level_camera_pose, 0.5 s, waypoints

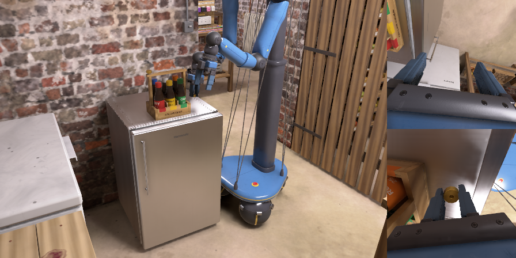R -6 712 1928, -14 98 -17, 73 21 65, 29. L 39 532 1579, -23 96 -15, 52 0 -85, 94. Base. Camera 1626, -1 44 90, 100 1 0
R498678732486598483573521565029 L510633645477596485552500415094 B500500500

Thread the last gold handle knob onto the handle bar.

R498678731484597481573524564000
